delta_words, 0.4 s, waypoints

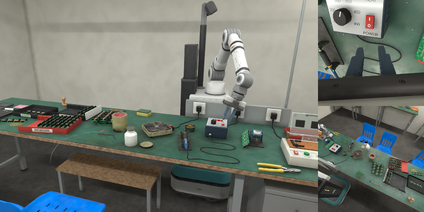R 378 440 1181, -33 94 -3, 93 32 -19, 24. Base. Camera 569, 0 30 95, 100 0 0

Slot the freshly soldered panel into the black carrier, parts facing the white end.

R right 137 down 11 away 27 tipaway 7 cw 7 tipleft 12 B500500500
